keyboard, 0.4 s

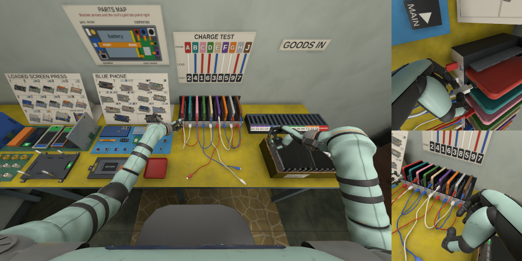R 284 426 280, -57 82 1, 3 0 100, 14, tips 14 21 91, 14 58 92, 5 37 62. L -68 554 503, 75 -8 65, 3 -99 -15, 3, tips 15 -28 90, 15 -49 91, 6 -38 52. Base. Head 0 49. Camera 1442, 0 79 62, 100 0 0

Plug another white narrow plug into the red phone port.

L> d1 f2 w9 q1 l1 x3
